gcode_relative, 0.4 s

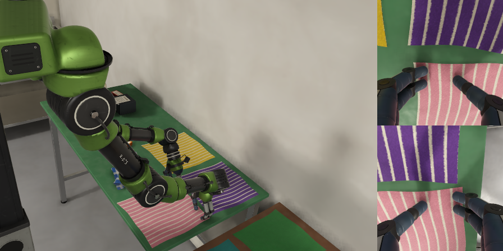R 579 -133 17, 0 0 -100, 1 -100 0, 40, tips 0 -29 146, 12 28 147, -12 28 147. L 575 66 17, 0 0 -100, 1 -100 0, 39, tips 0 29 145, 12 -27 146, -12 -28 146. Base. Camera -150 -887 1071, 54 66 -52, 80 -59 9

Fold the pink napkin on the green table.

T1 G91 G1 X0.0 Y0.0 Z0.0 A0.0 B0.0 C0.0 S29.7
T1 M100 (thumb) 0.0 5.3 0.0
T1 M100 (index) 0.0 -6.0 -0.7
T1 M100 (middle) 0.0 -6.0 -0.7
T2 G91 G1 X0.0 Y0.0 Z0.0 A0.0 B0.0 C0.0 S29.3
T2 M100 (thumb) 0.0 -5.0 0.5
T2 M100 (index) 0.0 5.2 0.0
T2 M100 (middle) 0.0 5.2 0.1
